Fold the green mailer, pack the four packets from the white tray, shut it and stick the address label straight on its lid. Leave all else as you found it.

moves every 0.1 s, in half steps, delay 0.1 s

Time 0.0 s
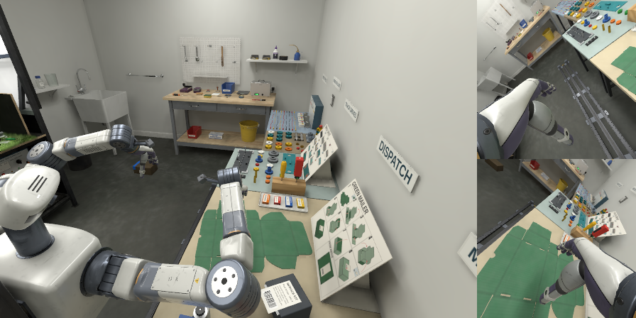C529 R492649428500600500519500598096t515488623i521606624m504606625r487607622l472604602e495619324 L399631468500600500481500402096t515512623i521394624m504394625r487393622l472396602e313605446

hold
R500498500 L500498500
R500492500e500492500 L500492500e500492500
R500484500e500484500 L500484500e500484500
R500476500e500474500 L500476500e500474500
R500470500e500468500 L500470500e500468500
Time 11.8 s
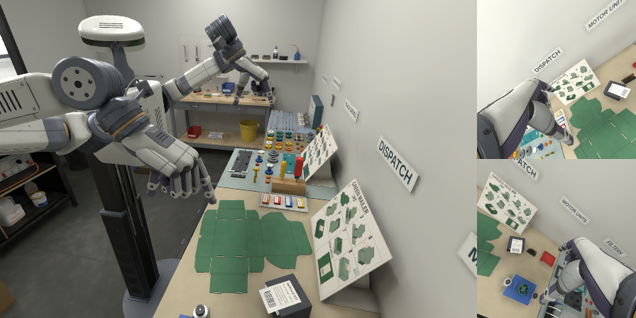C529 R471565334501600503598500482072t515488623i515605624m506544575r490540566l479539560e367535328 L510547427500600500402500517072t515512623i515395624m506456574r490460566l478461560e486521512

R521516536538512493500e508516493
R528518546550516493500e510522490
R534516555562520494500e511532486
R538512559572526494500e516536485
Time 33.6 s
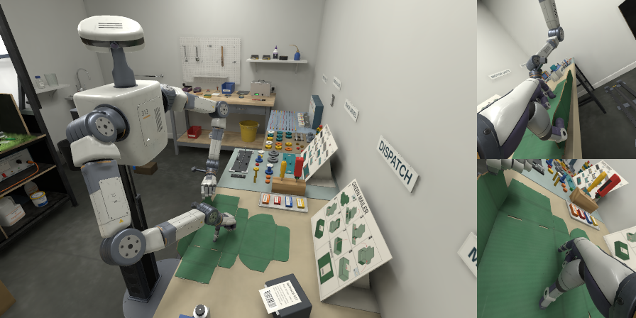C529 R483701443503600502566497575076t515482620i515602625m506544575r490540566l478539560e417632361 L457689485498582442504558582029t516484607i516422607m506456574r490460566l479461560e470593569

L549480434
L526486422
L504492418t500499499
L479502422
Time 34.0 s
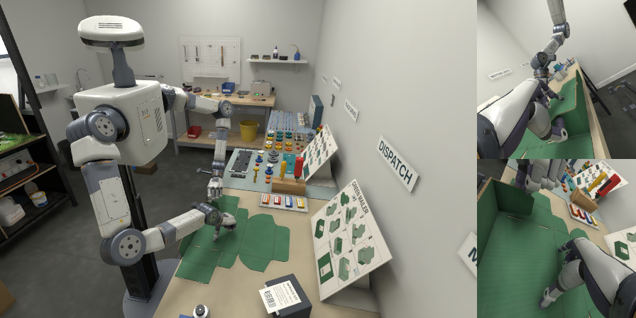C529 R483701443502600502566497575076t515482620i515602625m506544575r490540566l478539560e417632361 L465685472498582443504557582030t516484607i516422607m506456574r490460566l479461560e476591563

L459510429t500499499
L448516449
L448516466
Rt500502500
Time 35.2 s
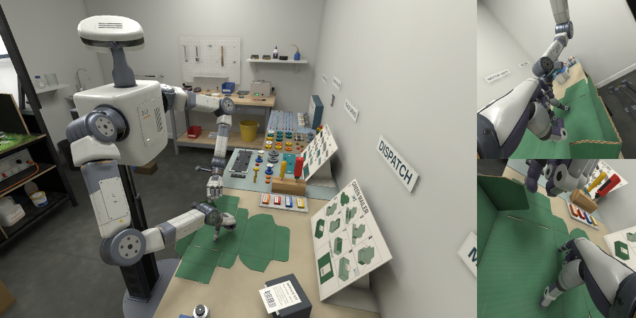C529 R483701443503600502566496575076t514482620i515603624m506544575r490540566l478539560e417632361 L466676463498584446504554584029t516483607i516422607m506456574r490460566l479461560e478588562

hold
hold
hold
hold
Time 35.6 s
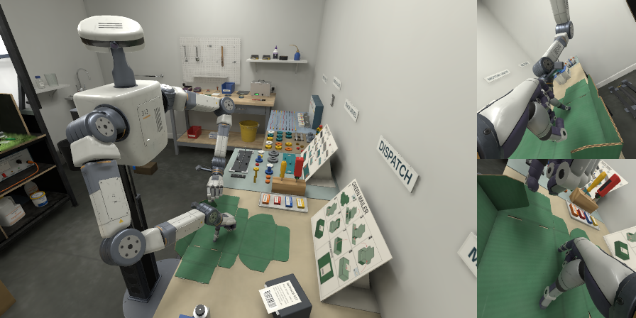C529 R483701443503600502566496575076t514482620i515603624m506544575r490540566l478539560e417632361 L466676463498584446504554584029t516483607i516422607m506456574r490460566l479461560e478587562

L501502498
hold
L501502498
hold
hold
hold
hold
hold
Ri503489503
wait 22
R492524491 L503502502
R490516493494498505500 L504500515502496501500
R486508492494496505500 L504496535504490501500
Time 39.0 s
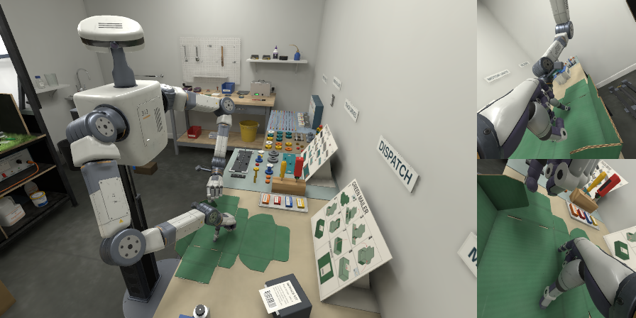C529 R483701443502600502566497575076t515482620i515603625m506544575r490540566l478539560e417632361 L466676463498584445504555584029t516483607i516422607m506456574r490460566l479461560e478588562

R469498494494488505500i502488503 L503490562507482500500
R453492500496478505500 L502484587507476500500
R434494505498468503500t500503502i501491502e508474469 L499486602509472502500
R427498507499462502500t500504503e510472470 L493490602509472502500e411470585
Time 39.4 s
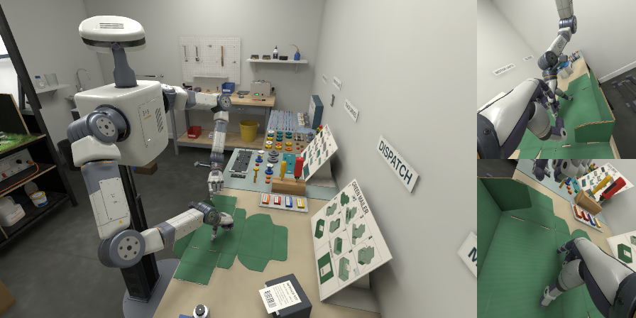C529 R477699443501600501558499581070t515484620i517594627m506544575r490540566l478539560e417629357 L467674477504586450493551586029t516483607i516422607m506456574r490460566l479461560e467582577

R423500509499458502500i500500499 L478504599509474502500e401482578
R426500509499460502500i499502499 L465516594507474500500e398494566
R427500507499464502500i499504499 L451528591506476502500e407498550
R427500510500470500500i499506499 L447534588506476502500e422498537
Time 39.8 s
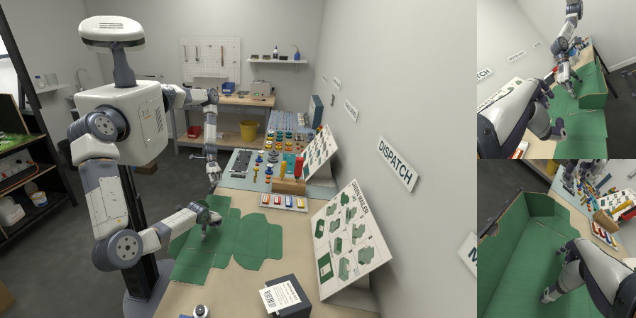C529 R464699444500600500537500593066t515488623i517593627m506544575r490540566l478539560e419626353 L464674494511589455478546586029t516483607i516422607m506456574r490460566l479461560e452580588

R433500509500482500500i499510498 L448540579506478502500e446502522
R437502507500492500500i499509498 L454550568504478501500e467514510
R438502503500496503500i499506498 L465562546503480500500
R437502497500496503500i500502499 L475572526502482501500
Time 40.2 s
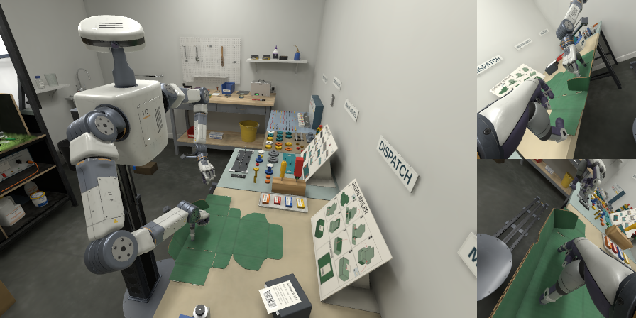C529 R450699446501600500524500597071t515487623i515603625m506544575r490540566l478539560e415625351 L454682510517590461464543583029t516483607i516422607m506456574r490460566l479461560e440580594

R438502496500496500500 L483564512502488501500
R446500499500496500500 L489544504500492500500
R460500500t501500500 L494522501
R483498500
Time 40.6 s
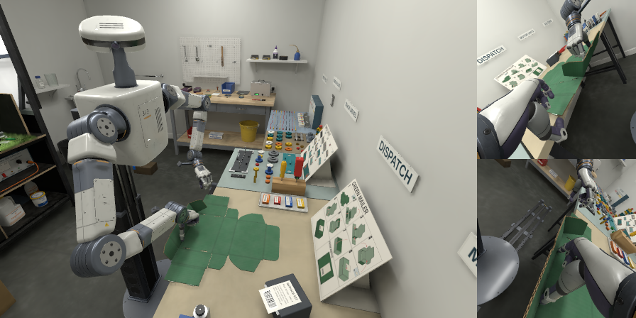C529 R438699445500600500521500598070t514488623i515601625m506544575r490540566l478539560e408625349 L450694514520591463456542579029t516483607i516422607m506456574r490460566l479461560e442590591

R509498494500502500500
R532496487500508500500
R535498484500520500500
R526498485500530500500 L500502500
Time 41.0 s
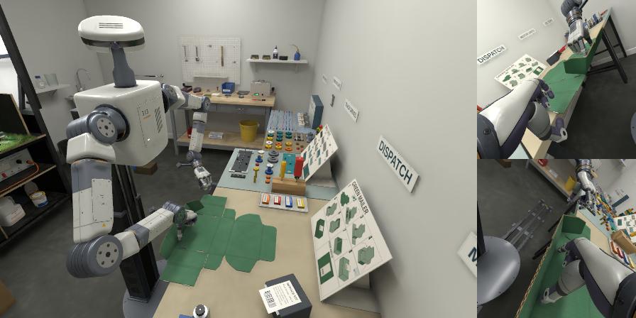C529 R439699444500600500524500597070t515488623i515601625m506544575r490540566l478539560e407625348 L450695514521590463456543579029t516483607i516422607m506456574r490460566l479461560e442591590

R516500489500536500500
R514500491500540500500
R513502492500540500500
R514502491500540500500
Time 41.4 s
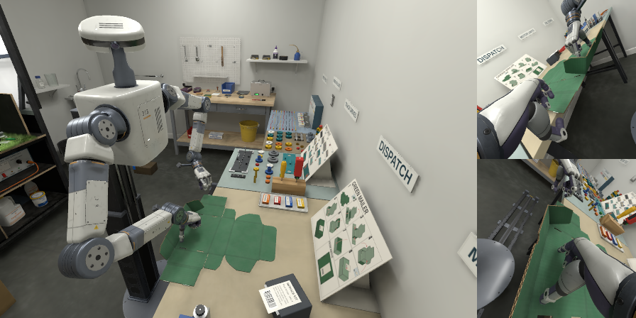C529 R443698442500600500544500590070t515488623i515601625m506544575r490540566l478539560e400627349 L450695514521590463456543579029t516483607i516422607m506456574r490460566l479461560e442591590

R514504491498538499500
R513506492498536499500
R508514496501526498500
R504522495500516500500
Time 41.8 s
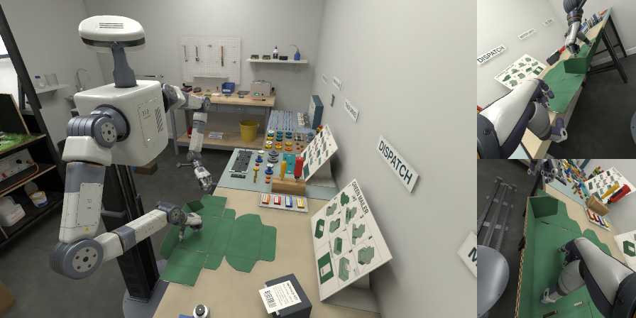C529 R445699440500600500566501575070t515488623i515601625m506544575r490540566l478539560e390631353 L450695514521590463456543579029t516483607i516422607m506456574r490460566l479461560e442591590

R502524497
R501524496i499505498
R501524496i499506498 L503500500
R501524496496502502500t502502501i499507497
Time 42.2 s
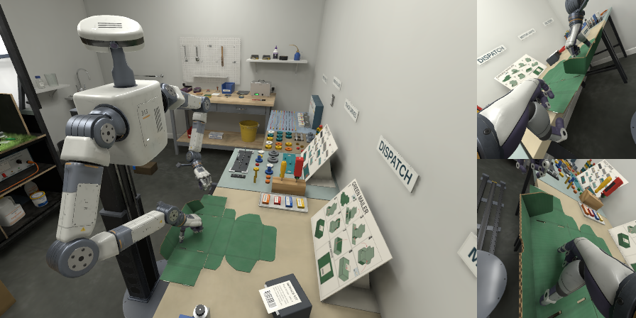C529 R446701440501600501571499570072t514486622i516601625m506544575r490540566l478539560e387632354 L449695514521590463456543579029t516483607i516422607m506456574r490460566l479461560e442591590

Rt502503501i499508497
Ri499508497
Rt503504501i499509496
Ri499508497
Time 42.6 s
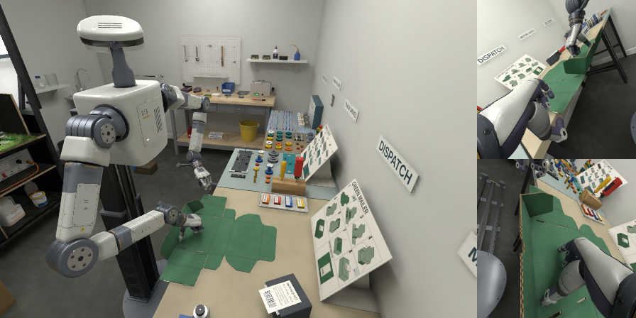C529 R446701440501600501572498570073t513486622i515604624m506544575r490540566l478539560e386632355 L449695514521590463456543579029t516483607i516422607m506456574r490460566l479461560e442591590

Rt504505502
L504500501
Rt505505502
Rt505505501
R501522496499500502500t505506501
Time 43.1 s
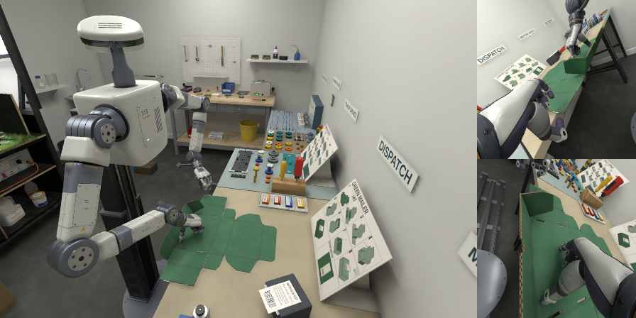C529 R446701440501600500572499570074t514486622i515606624m506544575r490540566l478539560e387632355 L449695514521590463456543579029t516483607i516422607m506456574r490460566l479461560e442591590

Rt505506502
Rt505506502
Rt505506502i500505498
Rt505505501
Ri500505498
Rt505505501i500504498
hold
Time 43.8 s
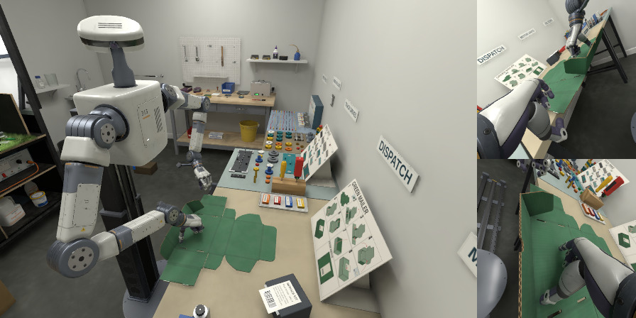C529 R446701440500600500571500570074t515487622i515607623m506544575r490540566l478539560e387632355 L449695514521590463456543579029t516483607i516422607m506456574r490460566l479461560e442591590

hold
Rt505504501i499502500
Ri499501500
Ri499500500
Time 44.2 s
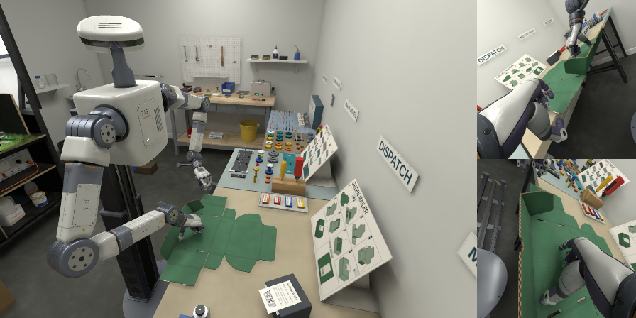C529 R446701440500600500571500570074t515487622i515609622m506544575r490540566l478539560e387632355 L450695514521590463456543579029t516483607i516422607m506456574r490460566l479461560e442591590

Rt505505501
Ri499500500
Ri499499500
Ri500498501
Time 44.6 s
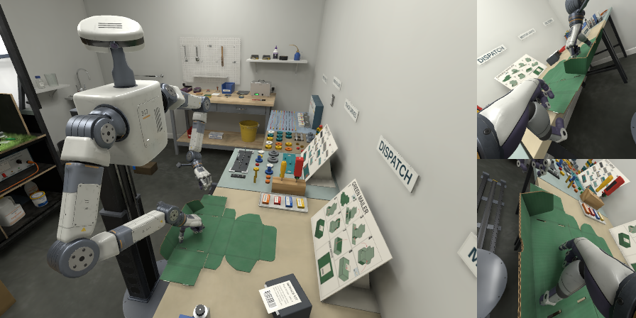C529 R446701440500600500571500570075t515487622i515608623m506544575r490540566l478539560e387632355 L450695514521590463456543579029t516483607i516422607m506456574r490460566l479461560e442591590

hold
Ri500497501
Ri500497501
Ri500497501
R500522497i500496501
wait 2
Ri499495501
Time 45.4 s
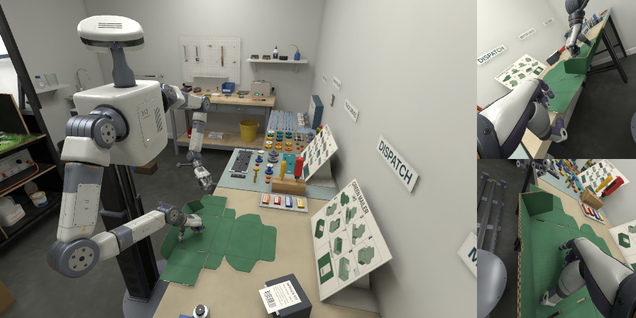C529 R446701440500600500571499570075t515486622i516608623m506544575r490540566l478539560e387632355 L450695514521590463456543579029t516483607i516422607m506456574r490460566l479461560e442591590

Ri499494502
Ri499492502
Ri499490503
Ri500488503
Ri500486504
Rt504506501i500485504
Ri500485504
hold
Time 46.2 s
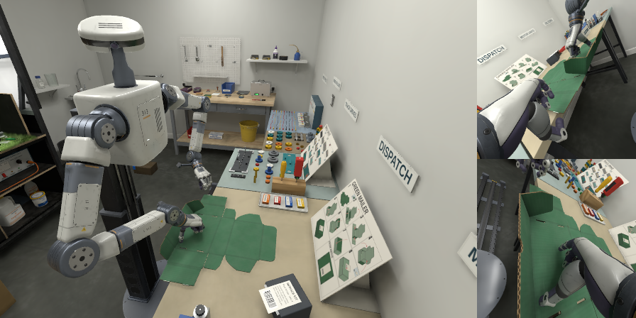C529 R446701440501600501571499570075t516485621i515606623m506544575r490540566l478539560e387632355 L450695514521590463456543579029t516483607i516422607m506456574r490460566l479461560e442591590

Rt504507502
Rt503507502
hold
hold
hold
Rt502507501
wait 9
Rt503507502
hold
hold
Ri500487503
hold
hold
Rt503508502
hold
hold
Rt502508502 L502512497
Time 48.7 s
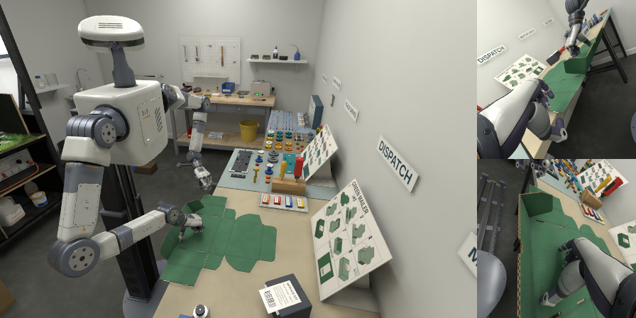C529 R447701441501600501571499570074t516485621i515604624m506544575r490540566l478539560e387632355 L450695514521590463456543579029t516483607i516422607m506456574r490460566l479461560e442591590

L503524492
Rt502507502 L505544484
L508554479
Rt502507501 L515548466
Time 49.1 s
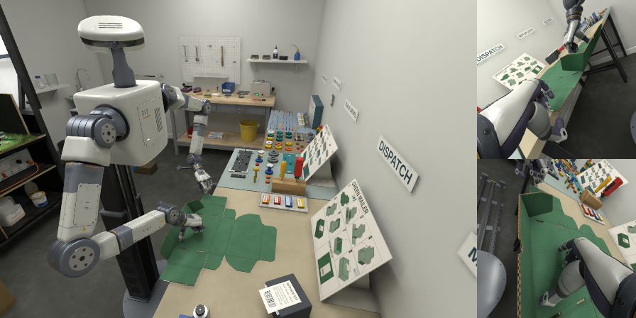C529 R447701441501600501571499570074t515485621i515604624m506544575r490540566l478539560e387632355 L450701513521590463456543579029t516483607i516422607m506456574r490460566l479461560e443595588

L523530462
L528506459502502501500
Rt503507502 L529482462502504501500
Rt503507502 L520452467500510500500
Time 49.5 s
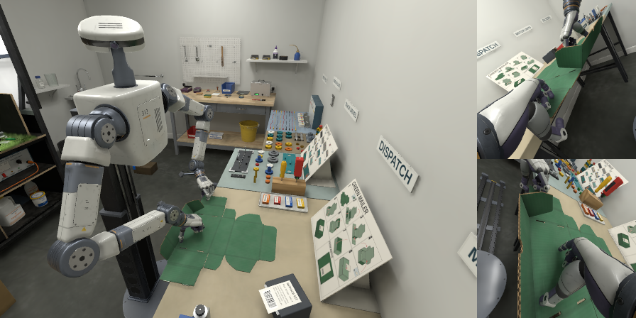C529 R446701441501600501571499570074t515485621i515605624m506544575r490540566l478539560e387632355 L454705505520591463457542580029t516483607i516422607m506456574r490460566l479461560e447602583

L508426473500516500500
Rt503508502 L500410470500522500500
L496406459500526500500
L492412447500528500500
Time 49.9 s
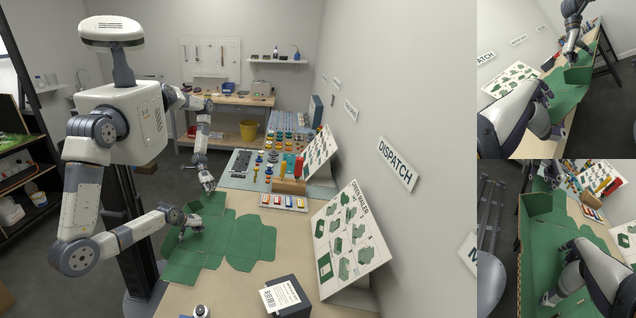C529 R447701441501600501571499570074t515485621i515604624m506544575r490540566l478539560e387632355 L455691499516591461466542584029t516484607i516422607m506456574r490460566l479461560e447593587

Rt503507502 L489420434500530500500
L488430423500532500500
L489442419499530502500
L489460422499524502500e530518477
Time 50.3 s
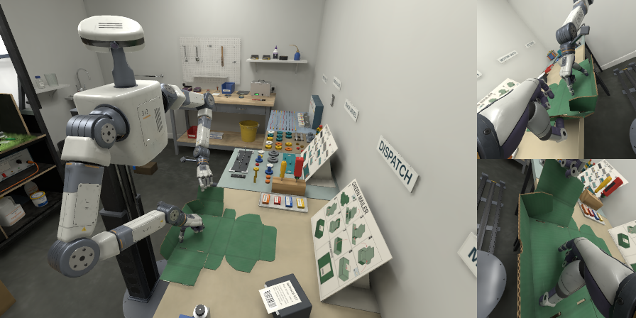C529 R447701441501600501571499570074t516485621i515604624m506544575r490540566l478539560e387632355 L452675486508591459485542589030t516484607i516422607m506456574r490460566l479461560e448587589

Rt503507501 L490474430499518502500e522530477
L490482437500516500500e521532476
L489488444500514500500e534524468
L490492453500512500500e548510463
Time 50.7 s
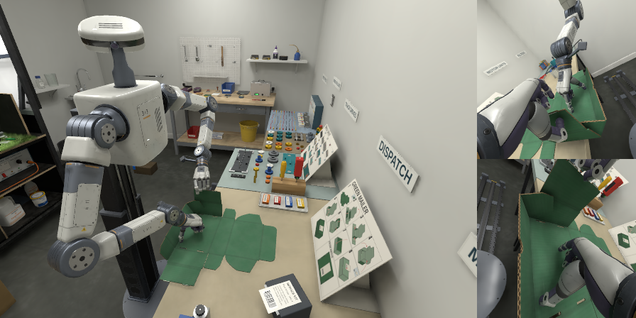C529 R447701441501600501571499570073t516486621i515604624m506544575r490540566l478539560e387632355 L450670473502591458496542591030t516484607i516422607m506456574r490460566l479461560e453592584

L495498474497510500500e508518486
L502504504499506502500e446528522
L507510530502504501500e403534542
Ri500487503 L507510540e406526539
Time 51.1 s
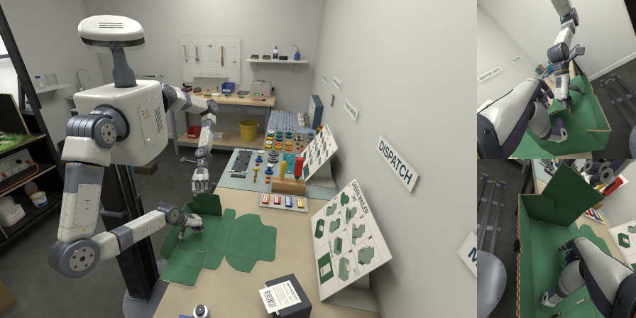C529 R447701441500600501571499570073t516486621i515604624m506544575r490540566l478539560e387632355 L449670469499590457501543590029t516484607i516422607m506456574r490460566l479461560e454595582

L507508538500504500500e428512529
L514512548500506500500e441498526
L523520575500510500500
L531528596500514500500
